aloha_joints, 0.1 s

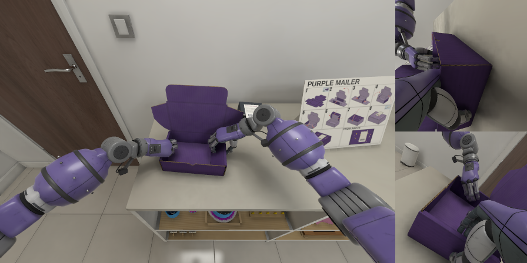R joints 62 29 -34 84 78 -78 -57, 517 -96 47, 2 10 -99, 12 99 10, 38, tips 15 22 124, 21 74 125, 4 76 125, -12 74 122. L joints 52 46 -46 100 71 -34 -87, 548 128 32, 74 -7 -67, 11 99 3, 6, tips 21 -38 123, 20 -59 125, 4 -59 124, -13 -58 122. Torso joints 438. Base. Head 0 46. Camera 164 0 523, 70 0 -72, 0 -100 0
[0.912, 0.804, -0.803, 1.746, 1.231, -0.591, -1.517, 0.06, 0.021, -0.038, 0.123, 0.020, -0.059, 0.125, 0.004, -0.059, 0.124, -0.013, -0.058, 0.122, 1.083, 0.504, -0.591, 1.459, 1.358, -1.353, -1.003, 0.39, 0.015, 0.022, 0.124, 0.021, 0.074, 0.125, 0.004, 0.076, 0.125, -0.012, 0.074, 0.122, 0.438, 0.000, 0.000, 0.000, -0.001, 0.799]

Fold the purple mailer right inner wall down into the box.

[0.911, 0.805, -0.803, 1.746, 1.237, -0.588, -1.524, 0.00, 0.021, -0.047, 0.120, 0.020, -0.055, 0.123, 0.004, -0.059, 0.124, -0.012, -0.056, 0.121, 1.145, 0.467, -0.683, 1.394, 1.256, -1.395, -0.993, 0.33, 0.016, 0.025, 0.123, 0.021, 0.069, 0.125, 0.004, 0.072, 0.125, -0.012, 0.074, 0.122, 0.438, 0.000, 0.000, 0.000, -0.002, 0.799]
